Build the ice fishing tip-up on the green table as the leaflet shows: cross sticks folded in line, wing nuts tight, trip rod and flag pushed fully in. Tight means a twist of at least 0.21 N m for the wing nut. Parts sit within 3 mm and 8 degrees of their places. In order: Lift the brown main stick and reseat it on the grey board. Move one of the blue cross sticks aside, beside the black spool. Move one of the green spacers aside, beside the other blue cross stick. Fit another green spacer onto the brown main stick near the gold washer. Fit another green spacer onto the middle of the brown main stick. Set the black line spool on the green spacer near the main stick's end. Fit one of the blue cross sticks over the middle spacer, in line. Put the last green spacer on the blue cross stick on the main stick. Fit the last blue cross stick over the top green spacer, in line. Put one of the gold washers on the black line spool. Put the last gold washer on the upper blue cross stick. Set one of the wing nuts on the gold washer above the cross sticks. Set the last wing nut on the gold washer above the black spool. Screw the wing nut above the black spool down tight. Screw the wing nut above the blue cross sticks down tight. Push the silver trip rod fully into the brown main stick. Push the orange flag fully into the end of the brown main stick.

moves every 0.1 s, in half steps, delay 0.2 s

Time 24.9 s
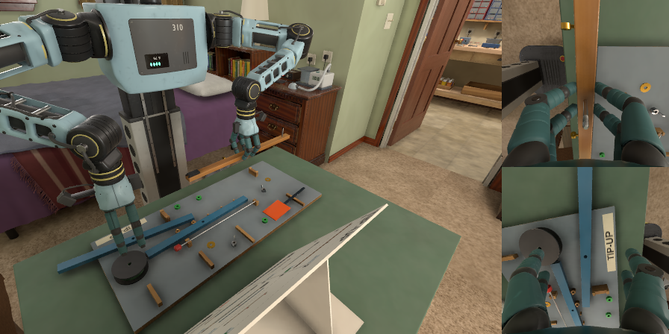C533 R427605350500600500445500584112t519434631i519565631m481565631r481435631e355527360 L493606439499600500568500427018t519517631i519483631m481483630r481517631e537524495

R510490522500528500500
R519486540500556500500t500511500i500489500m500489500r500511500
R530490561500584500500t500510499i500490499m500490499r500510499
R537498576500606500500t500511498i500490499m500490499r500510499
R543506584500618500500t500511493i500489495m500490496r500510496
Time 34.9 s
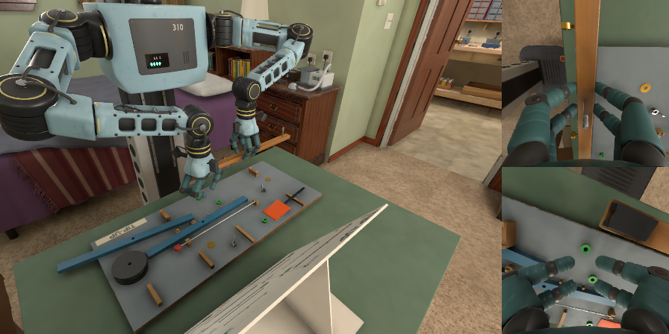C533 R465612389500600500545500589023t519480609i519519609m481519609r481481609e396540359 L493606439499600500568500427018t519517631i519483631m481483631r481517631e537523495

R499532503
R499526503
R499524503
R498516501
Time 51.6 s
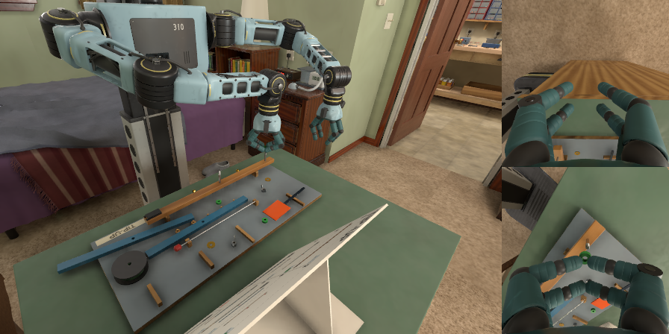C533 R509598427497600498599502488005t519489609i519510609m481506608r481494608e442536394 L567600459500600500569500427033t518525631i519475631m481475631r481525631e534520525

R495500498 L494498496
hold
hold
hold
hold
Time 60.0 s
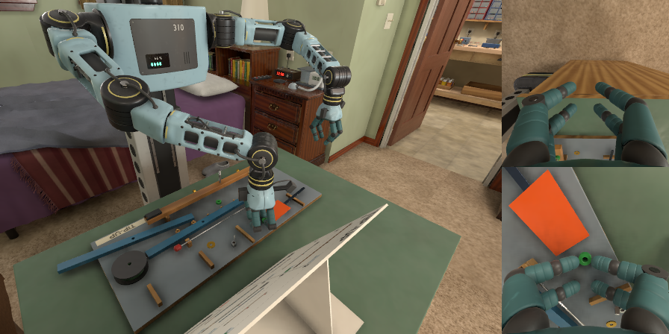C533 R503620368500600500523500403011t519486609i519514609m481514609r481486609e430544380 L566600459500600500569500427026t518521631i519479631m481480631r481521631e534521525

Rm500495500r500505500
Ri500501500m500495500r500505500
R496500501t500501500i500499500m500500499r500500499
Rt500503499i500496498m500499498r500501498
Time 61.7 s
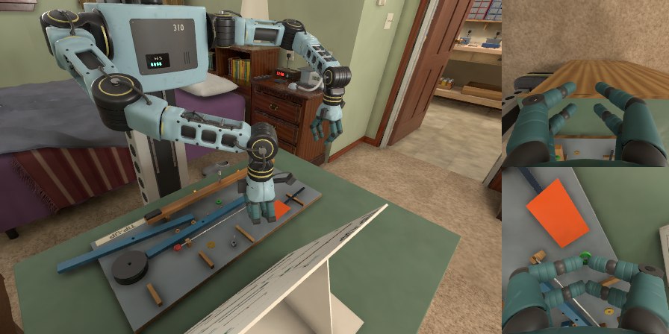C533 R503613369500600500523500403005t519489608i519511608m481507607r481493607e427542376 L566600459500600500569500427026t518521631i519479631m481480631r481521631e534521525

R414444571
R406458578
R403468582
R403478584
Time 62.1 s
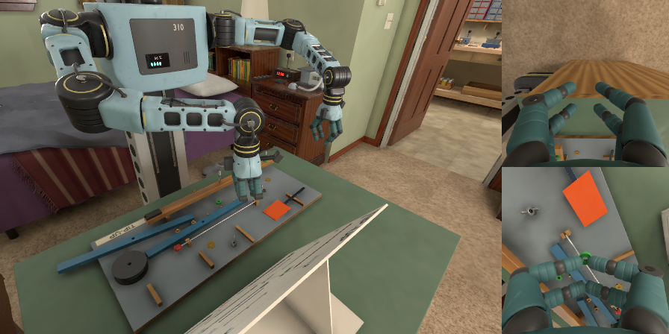C533 R493602377501600499523499403005t519489608i519511608m481507607r481493607e417539367 L566600459500600500569500427026t518521631i519479631m481480631r481521631e534521525

R405484581e452504482
R417492570
R433498555501500504500
R458500535
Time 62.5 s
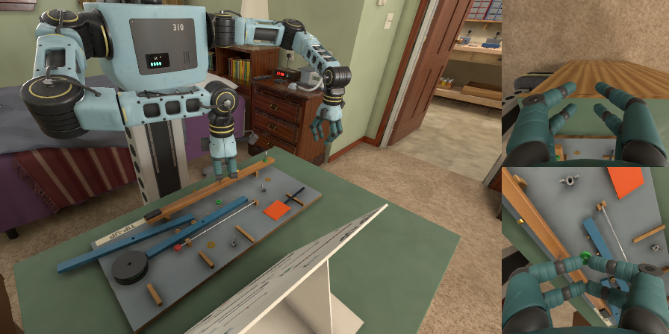C533 R476597392501600499523499403005t519489608i519511608m481507607r481493607e404540361 L566600459500600500569500427026t518521631i519479631m481480631r481521631e534521525

hold
hold
R496500501
hold
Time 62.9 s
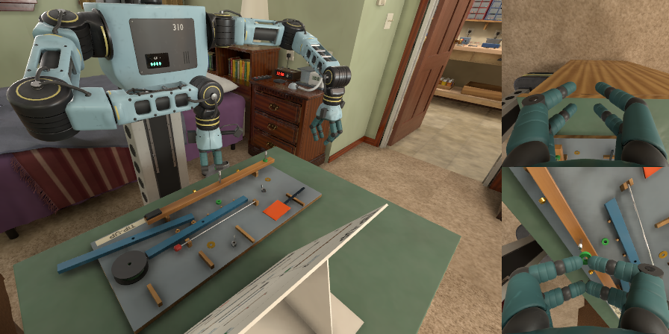C533 R469597398500600499523499403005t519489608i519511608m481507607r481493607e403541361 L566600459500600500569500427026t518521631i519479631m481480631r481521631e534521525

hold
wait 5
R503504507501500502500
R507508512503500503500
R507516512504500505500
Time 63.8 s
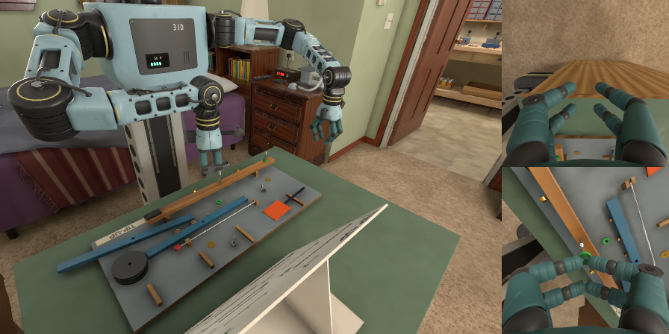C533 R469597398499600499523500403005t519489608i519511608m481507607r481493607e403541361 L566600459500600500569500427026t518521631i519479631m481480631r481521631e534521525

R505518507
hold
R498506501
hold
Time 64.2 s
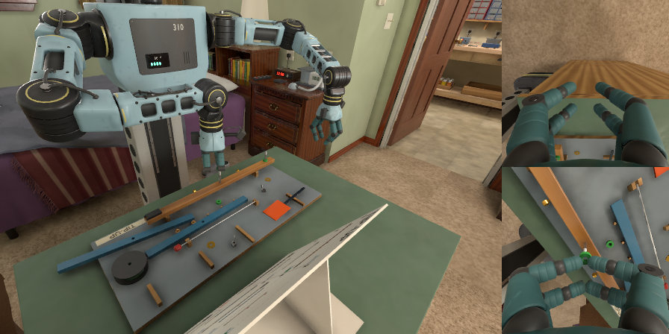C533 R471600399497600501523502403005t519489608i519511608m481507607r481493607e405542362 L566600459500600500569500427026t518521631i519479631m481480631r481521631e534521525

R496500501
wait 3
R497500499497500499500
hold
R497504499
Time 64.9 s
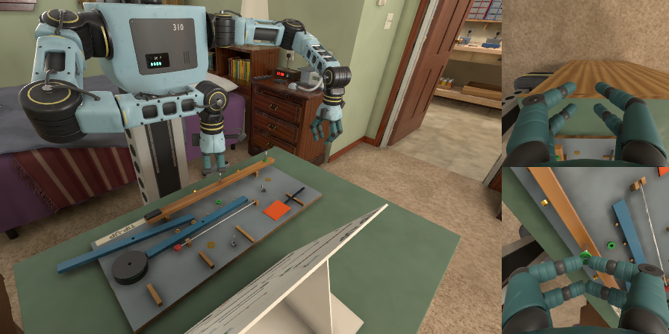C533 R471601400497600501523502403005t519489608i519511608m481507607r481493607e405543362 L566600459500600500569500427026t518521631i519479631m481480631r481521631e534521525

R498510501
R498520501
R498530501
R498536501
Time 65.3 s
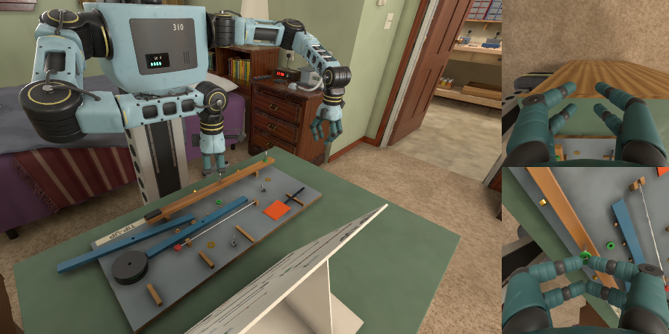C533 R471601400497600500523501403005t519489608i519511608m481507607r481493607e405543363 L566600459500600500569500427026t518521631i519479631m481480631r481521631e534521525

R497540499
R496538500
R496536500
R498524501
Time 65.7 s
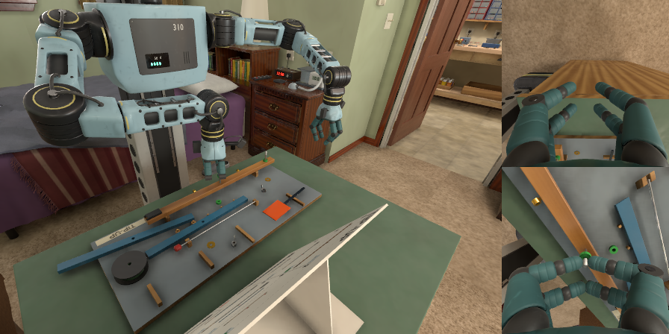C533 R471607400497600500522501403005t519489608i519511608m481507607r481493607e405545364 L566600459500600500569500427026t518521631i519479631m481480631r481521631e534521525

hold
hold
hold
Ri500498499
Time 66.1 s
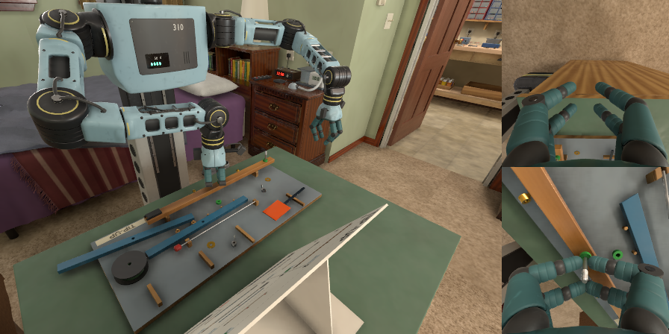C533 R471612400497600500523501403005t519489608i519511608m481507607r481493607e405547364 L566600459500600500569500427026t518521631i519479631m481480631r481521631e534521525

R497498499t500501500i500499500m500499500r500501500
R497496499t500499500i500501500m500501500r500499500
R497492499t500496500i500503500m500503500r500497500
R498480501t500494500i500506500m500506500r500494500
R496464501t500486502i500515502m500517502r500483502
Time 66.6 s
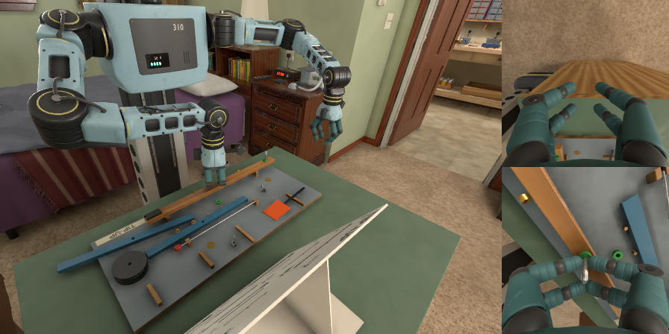C533 R471611400497600500523501403005t519489609i519511609m481507608r481493608e405547364 L566600459500600500569500427026t518521631i519479631m481480631r481521631e534521525

R496446501t500476512i500526514m500529513r500471513e505476490
R495436498t500478518i500526519m500526519r500474519e501470487
R488438481
R476450460500498500500m500511509r500489509
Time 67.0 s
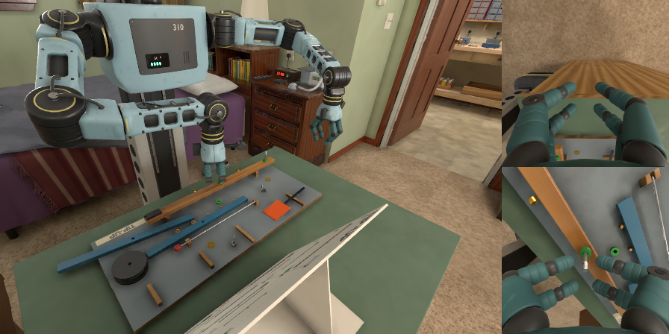C533 R471607400497600500523501403033t519475613i519524613m481521612r481479612e405545363 L566600459500600500569500427026t518521631i519479631m481480631r481521631e534521525

R460470428500494500500t500496503i500503503m500506504r500494504
R446486403500492500500
R438498387500492500500
R436504381500492500500
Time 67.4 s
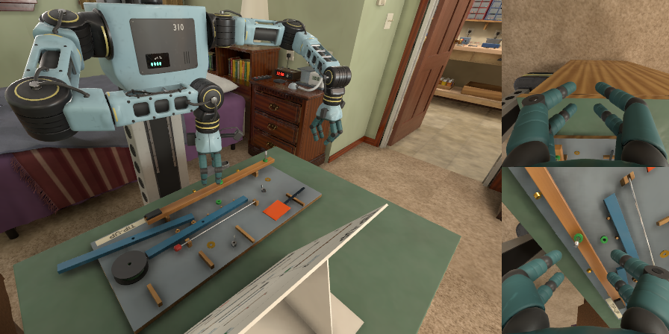C533 R468598394498600500524500403067t519460627i519542628m481541627r481459627e400541360 L566600459500600500569500427026t518521631i519479631m481480631r481521631e534521525

R436508381500492500500
R436512381500492500500e418478493
R434514382499492498500e424476497
R435516379499492498500
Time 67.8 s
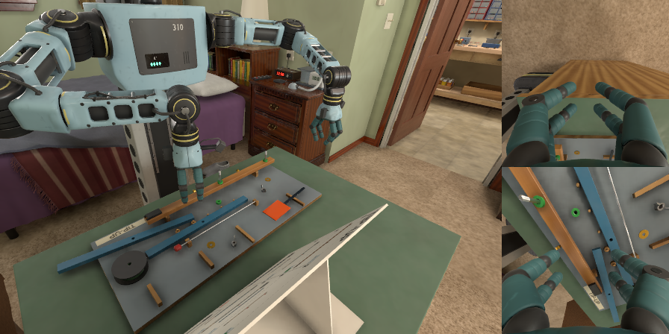C533 R458598375498600500528501404069t519457628i519543628m481543628r481457628e385537357 L566600459500600500569500427026t518521631i519479631m481480631r481521631e534521525

R434516382497490499500
R436518381497490499500
R436522383497492499500
R438524387499492498500
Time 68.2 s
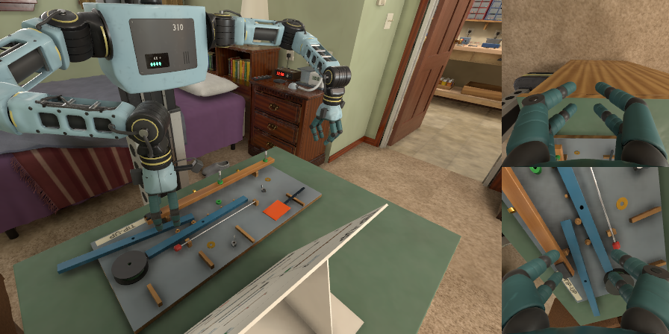C533 R448601355499600501533501406069t519457628i519543628m481543628r481457628e372534356 L566600459500600500569500427026t518521631i519479631m481480631r481521631e534521525

R447528405
R457526426498494501500
R475520456
hold
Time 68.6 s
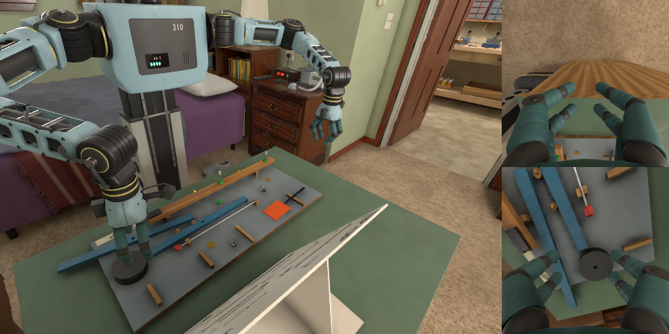C533 R438605336500600501538501407069t519457628i519543628m481543628r481457628e366533357 L566600459500600500569500427026t518521631i519479631m481480631r481521631e534521525

R496502495
hold
hold
hold
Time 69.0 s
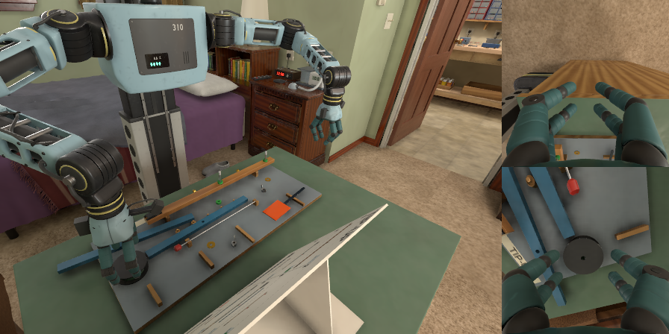C533 R435607330499600500539500408069t519457628i519543628m481543628r481457628e366533358 L566600459500600500569500427026t518521631i519479631m481480631r481521631e534521525

hold
R501498504
hold
hold
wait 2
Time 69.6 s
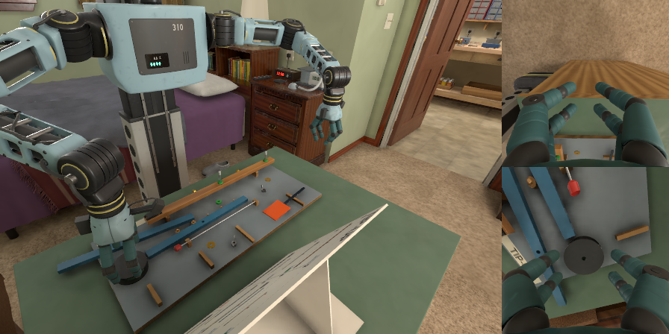C533 R435607331499600500539500408069t519457628i519543628m481543628r481457628e366533358 L566600459500600500569500427026t518521631i519479631m481480631r481521631e534521525

R498500501
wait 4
R497514503499500498500
R498528505
R496534506501502497500
R497532503
R497528503
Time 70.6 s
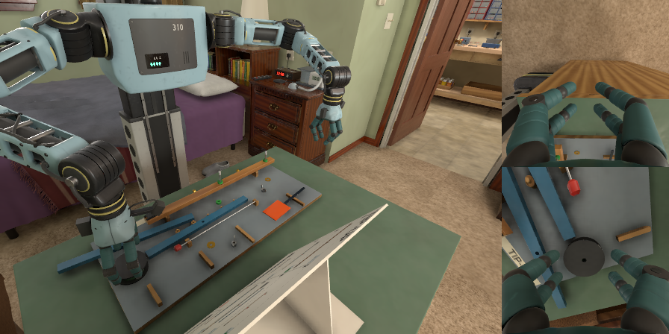C533 R435609331500600500539500408069t519457628i519543628m481543628r481457628e366534358 L566600459500600500569500427026t518521631i519479631m481480631r481521631e534521525

R498524501
hold
hold
hold
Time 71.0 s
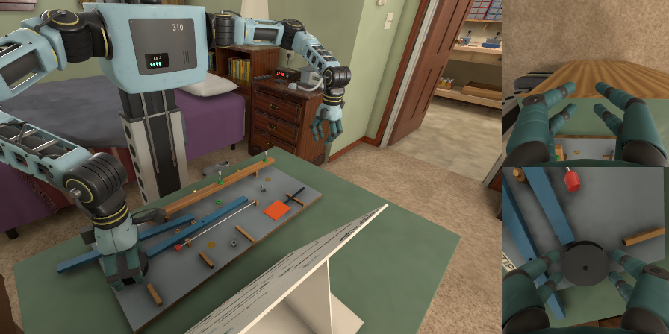C533 R435614331500600500538500408069t519457628i519543628m481543628r481457628e366536358 L566600459500600500569500427026t518521631i519479631m481480631r481521631e534521525

hold
Rt500503496i500496493m500495493r500505493
Rt500505491i500495491m500494491r500506491
Rt500505492i500495492
Rt500505493i500494493m500495493r500505493
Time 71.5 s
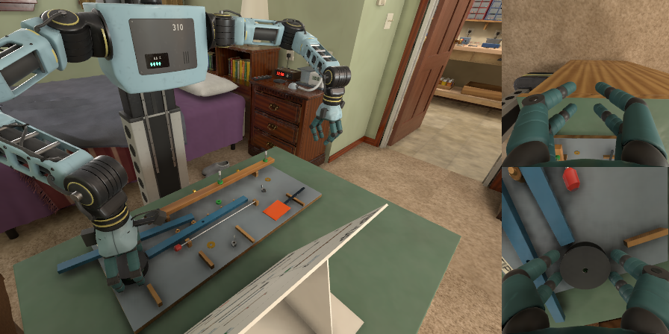C533 R435615331500600500538500408067t519458627i519542627m481542627r481458627e367536358 L566600459500600500569500427026t518521631i519479631m481480631r481521631e534521525

Rt500507494i500493494m500494494r500506494
Rt500507494i500493494m500493494r500507494
Rt500500501i500499500m500499500r500502500
Rt500501501i500495500m500495500r500504500
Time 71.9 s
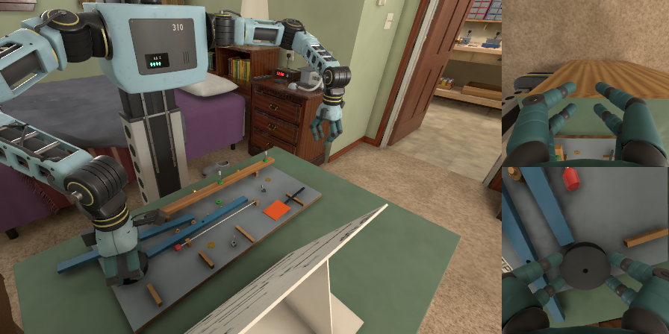C533 R435615331500600500538500408054t519465618i519535618m481535618r481465618e367536358 L566600459500600500569500427026t518521631i519479631m481480631r481521631e534521525

Rt500504500i500491499m500491499r500508499
Rt500506499r500510499
hold
R498492501e501490497
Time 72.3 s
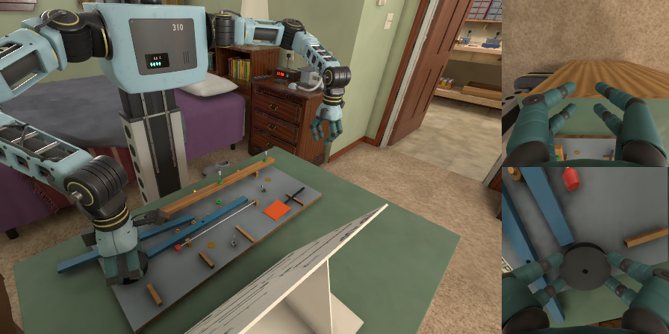C533 R435615331500600500538500408052t519466618i519534618m481533618r481466618e367536358 L566600459500600500569500427026t518521631i519479631m481480631r481521631e534521525

R498482501
R499474503r500509498
R501466504
R510454515
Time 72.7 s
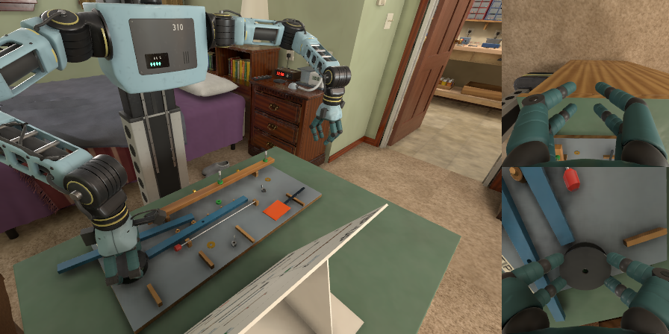C533 R435614331500600500538500408052t519466618i519534618m481534618r481466618e366534358 L566600459500600500569500427026t518521631i519479631m481480631r481521631e534521525

R523438532
R542434561
R560436584
R574446600
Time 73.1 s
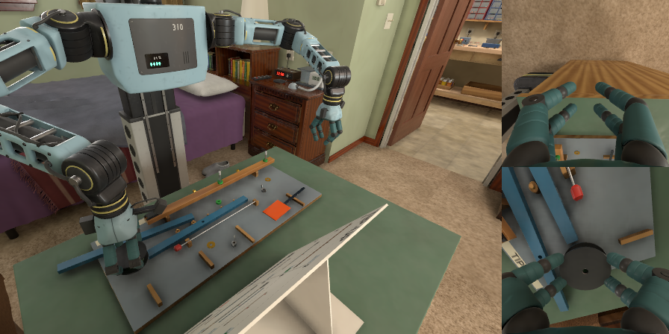C533 R436607333501600500538500408052t519466618i519534618m481534618r481466618e366533358 L566600459500600500569500427026t518521631i519479631m481480631r481521631e534521525

R580456609
R581464613e574506491
R582470614e581504493
R582476614
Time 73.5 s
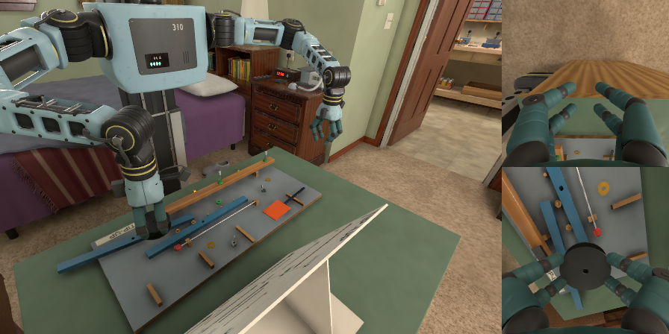C533 R447598348500600500538500408052t519466618i519534618m481534618r481466618e371533356 L566600459500600500569500427026t518521631i519479631m481480631r481521631e534521524

R582480614
R584482616
R584486616
R584488616
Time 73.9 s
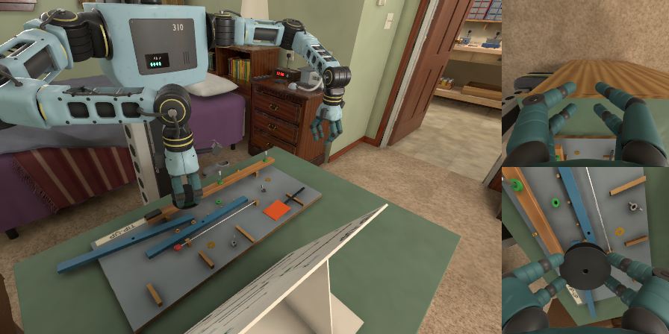C533 R463593369500600500538500408052t519466618i519534618m481534618r481466618e390535356 L566600459500600500569500427026t518521631i519479631m481480631r481521631e534521525

R583490616
R583492616e613506545
R583494616e612502554
R582496614e610502563
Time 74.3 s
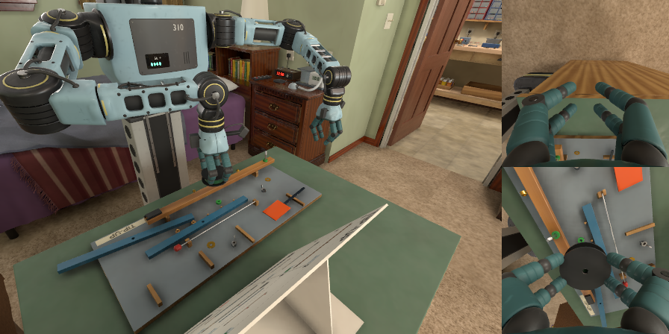C533 R476592386500600500538500408052t519466618i519534618m481534618r481466618e404537360 L566600459500600500569500427026t518521631i519479631m481480631r481521631e534521525

R582500614e607500573
R582502614
R580506611
R568510596
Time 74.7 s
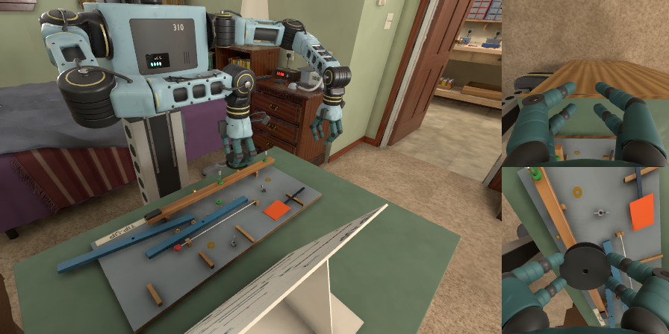C533 R490591405499600500538500408052t519466618i519534618m481534618r481466618e422537370 L566600459500600500569500427026t518521631i519479631m481480631r481521631e534521525

R552514576
R530512546
hold
R502502506
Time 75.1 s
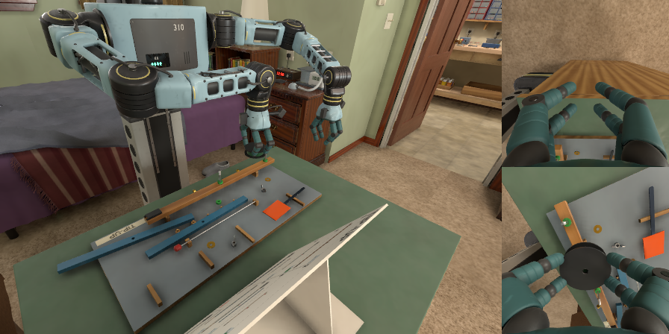C533 R502593422499600500538500408052t519466618i519534618m481534618r481466618e436537384 L566600459500600500569500427026t518521631i519479631m481480631r481521631e534521525

hold
hold
hold
R497498499
